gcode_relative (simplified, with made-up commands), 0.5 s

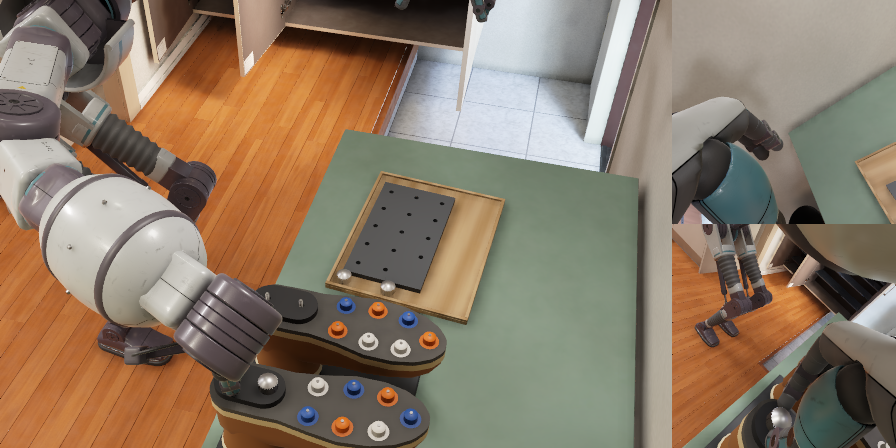R 625 -755 197, 1 0 -100, -33 94 0, 10, tips 21 36 154, 23 79 155, 9 54 93. L 760 -24 346, 0 0 -100, -100 0 0, 119, tips 22 14 152, 30 -130 154, 6 -130 154. Base. Camera 922 -1331 1052, -19 70 -69, 97 26 0

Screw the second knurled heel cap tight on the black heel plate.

T1 G91 G1 X-0.3 Y-0.4 Z-0.2 A-0.2 B0.0 C0.6 S0.0
T1 M100 (thumb) 1.4 14.1 -4.3
T1 M100 (index) 2.6 -13.1 -4.2
T1 M100 (middle) 0.1 0.3 -7.2
